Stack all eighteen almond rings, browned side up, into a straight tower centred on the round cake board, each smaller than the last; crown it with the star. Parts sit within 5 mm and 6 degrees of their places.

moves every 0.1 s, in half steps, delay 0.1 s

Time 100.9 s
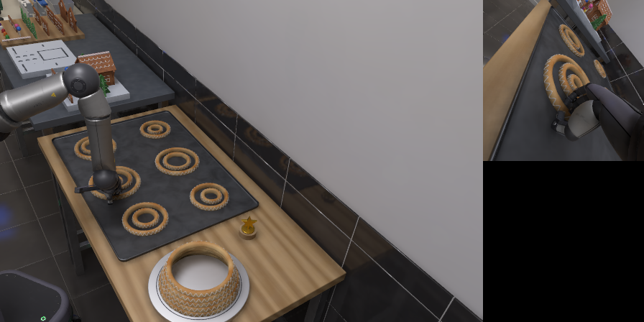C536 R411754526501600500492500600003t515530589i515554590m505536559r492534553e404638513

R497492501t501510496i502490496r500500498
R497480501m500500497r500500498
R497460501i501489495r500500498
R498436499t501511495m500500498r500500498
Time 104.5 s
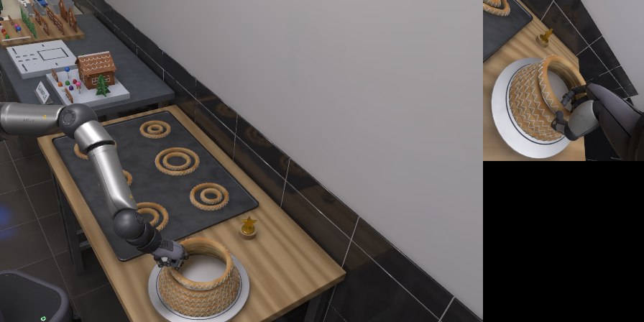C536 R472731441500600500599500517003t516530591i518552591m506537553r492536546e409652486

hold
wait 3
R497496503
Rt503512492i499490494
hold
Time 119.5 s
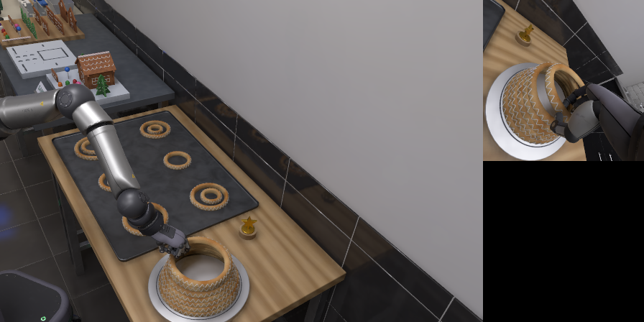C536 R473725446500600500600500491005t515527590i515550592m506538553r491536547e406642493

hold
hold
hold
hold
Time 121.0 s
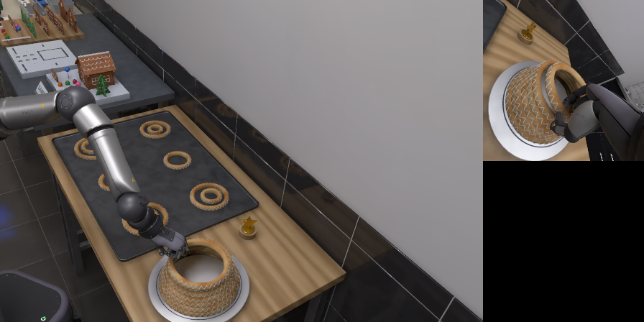C536 R473727447500600500600500491005t516526591i516549592m506538553r491536547e407643492

R502506534500524500500t499507497i499491493
R504508535498524499500t502507498
R503506528500518500500t502506498i501492495
R500504515i502493495
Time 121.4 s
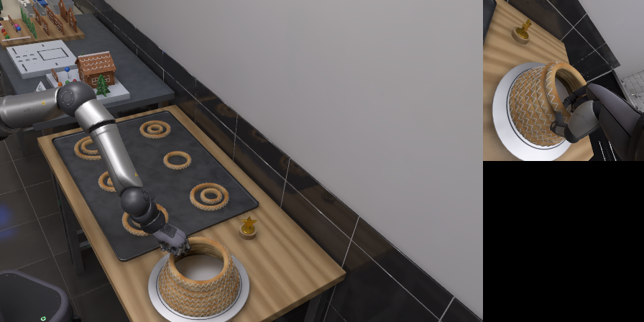C536 R473729451500600500598500479005t515526591i515549591m506538553r491536547e407641495

hold
Ri501494496
hold
hold
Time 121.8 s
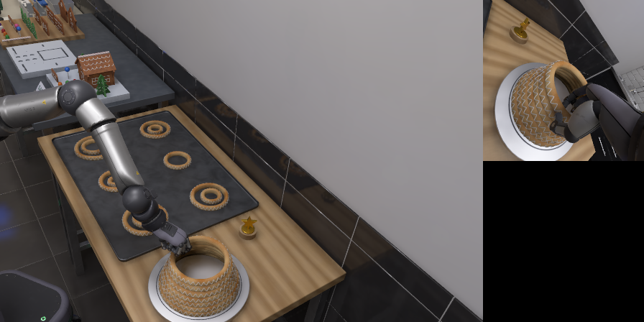C536 R473729452499600500597501476005t515526591i515549591m506538553r491536547e407641496

R499500502t500503499i501497498
Rt501500500i501500500
R499488502t500498500i500501500
R497472501t500497500i500503500
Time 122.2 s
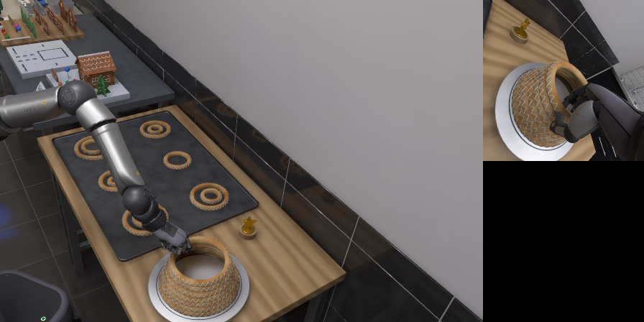C536 R473729452499600500597501476006t516525591i516550591m506538553r491536547e407641496

R497472501t499496500i499504500
R497480501t499498500i499506500m500499504r500499503
Rm500500505r501498505
Rm500500505r501498506
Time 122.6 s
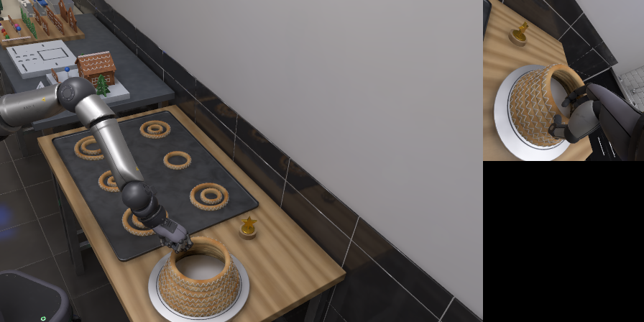C536 R473726452500600500597501476012t515522591i515555591m506537555r491535548e406640498

Rm500500505r500499505
Rr500500504
R497496503t499499500i499501501m500499503
R495484506
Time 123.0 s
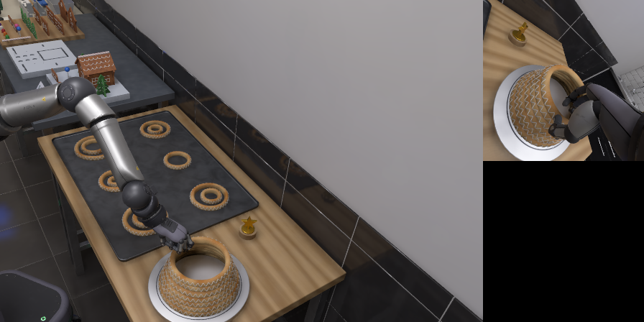C536 R473726452500600500597500476012t515522591i515557591m506537561r492534555e406640498

R493472516i500501500
R483468543498488499500
R474474572498476499500
R464486600500462500500m500500501
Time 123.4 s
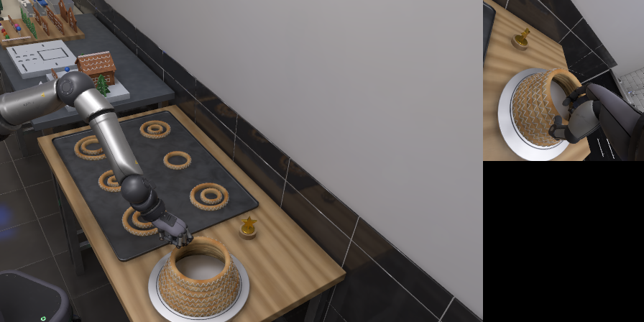C536 R472722456500600500598500479013t514521591i514558592m506537562r492534555e405637500

R458494617500456500500
R456500627500450500500
R454502631500448500500e471458526
R454502631502448501500
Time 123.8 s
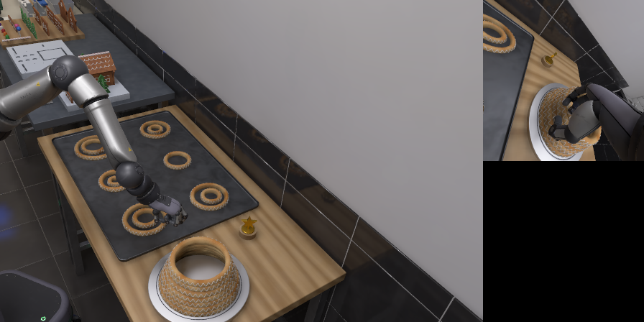C536 R466721474500600499600500503013t514521591i514558591m506537563r492534555e400629505

R452502630502448501500
R451502629500448500500
R447504627500448500500
R443506628500446500500
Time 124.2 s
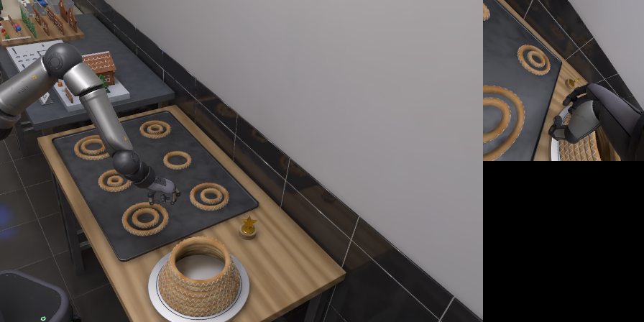C536 R459722494500600500595500531013t514521591i514558591m506537563r492534555e396623510

R440508624500446500500
R434510622502448501500
R430510617502448501500
R424512615502448501500e480488524
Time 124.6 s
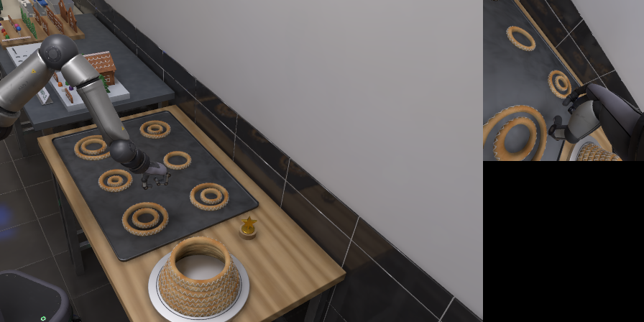C536 R450723514500600499582500557013t514521591i514558591m506537563r492534555e392620516

R421514612500448500500e480490524
R417518607500448500500
R412520603500448500500
R407522600502448501500
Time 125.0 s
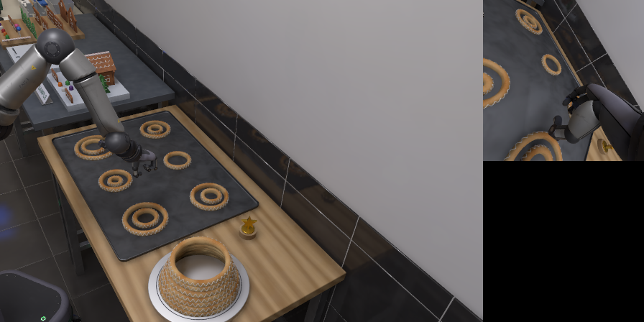C536 R437726532500600499562500578013t514521591i514558591m506537563r492534555e389619520

R404522597502448501500
R400524591500448500500
R397524587500448500500
R394526584500448500500
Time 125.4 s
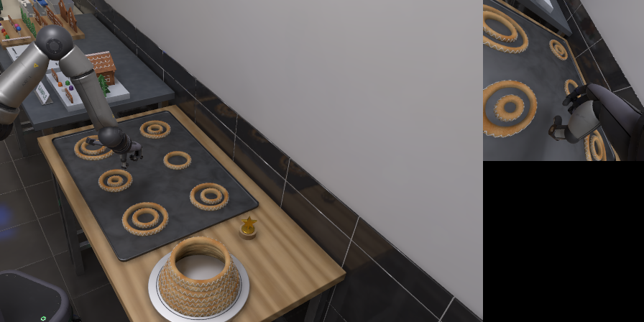C536 R422730547501600500538500593013t514521591i514558591m506537563r492534555e386619526

R392528583502448501500
R391528581500448500500
R391528581499448502500
R391530581499448502500
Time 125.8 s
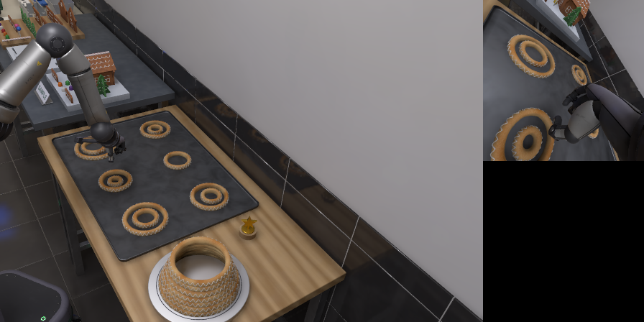C536 R406735560501600500510500600013t514521591i514558591m506537563r492534555e383620534

R395534578502448501500
R407542570502452501500
R424550556502458501500
R448552538500472500500
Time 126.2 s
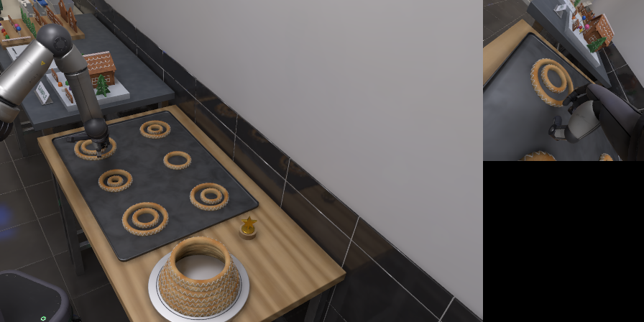C536 R390740572500600500482500598013t514521591i514558591m506537563r492534555e379624542

R469546521
R484530510
hold
hold
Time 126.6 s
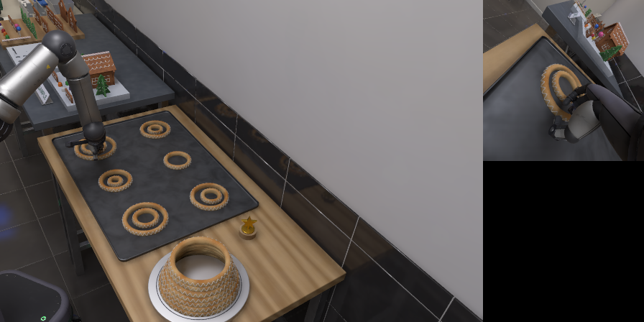C536 R385747576500600500473500596013t514521591i514558591m506537563r492534555e379631548

hold
R498500499
hold
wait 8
R498510499502500501500
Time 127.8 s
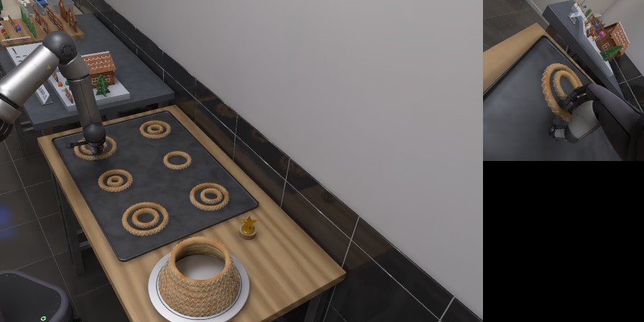C536 R385748576500600500473500596013t514521591i514558591m506537563r492534555e379632549

R499520502
R495522515
R491512529
R491500529
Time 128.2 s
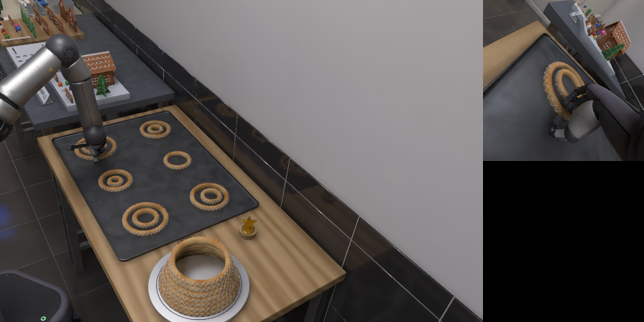C536 R385751577500600501473499596013t514521591i514558591m506537563r492534555e380634550

R493494516
R498492495
R504496477
R504510476
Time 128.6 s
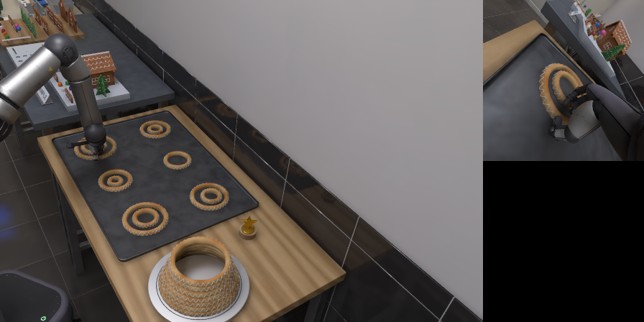C536 R384750579500600500473500596013t514521591i514558591m506537563r492534555e379635551

R503524484
R501524494
R499516497
hold
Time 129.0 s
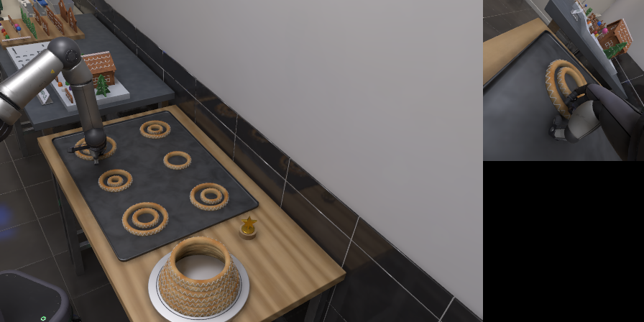C536 R385753577500600501473499596013t514521591i514558591m506537563r492534555e381637551

hold
hold
Rt501505500
hold
hold
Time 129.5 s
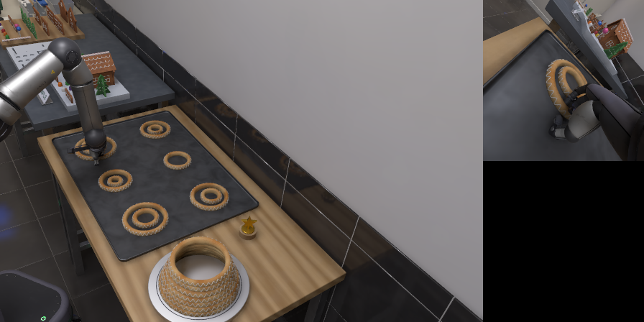C536 R385754577500600501473499596011t514523591i514558591m506537563r492534555e381637551

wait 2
Rt500498500
Rt500500499i500496499m500500499
Rt500505497i501492497m500500497r500500497
R498500499t501508496i502490496
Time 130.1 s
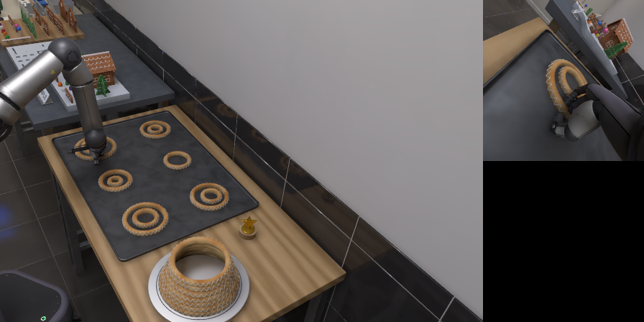C536 R385754577500600501473499596008t515526590i514556591m506537562r492534555e381637551

Ri501493497m500500497
R497492501t501508497i501493498m500500497r500500498
R497480501r500500498
R497460501i501492497m500500497r500500498
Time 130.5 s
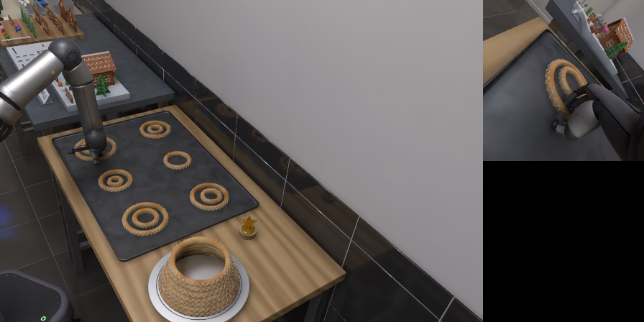C536 R385754577500600501473499596003t515529589i515553590m506537558r492534552e381638551

R498438499t501509496i502491496r500500498
R505416494500506500500i502490496m500500497r500500498
R520396485500516500500r500501498
R544396470500528500500
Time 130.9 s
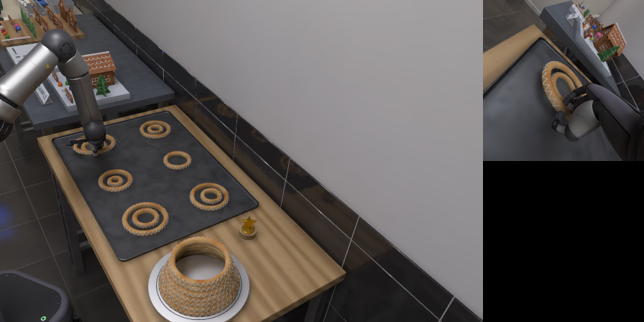C536 R385744577500600500475500597003t514529589i515553591m506537555r492534549e379630548

R572412451500536500500i502489494m500501498r500501499
R594432437499542502500
R606446429499544502500
R612452427500546500500r500501499
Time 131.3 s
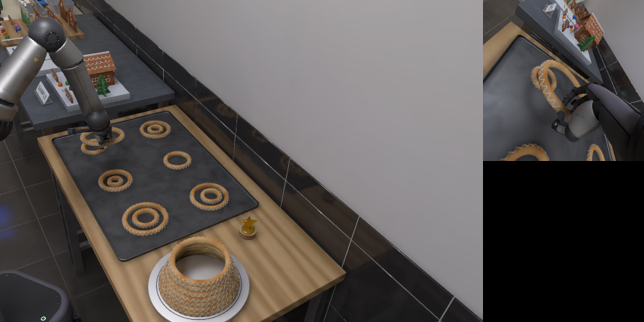C536 R397730569500600500494500600003t514529589i517552592m506538553r492535548e377618536

R612454426500546500500
R613454424500546500500
R614456422500544500500
R612456421500544500500
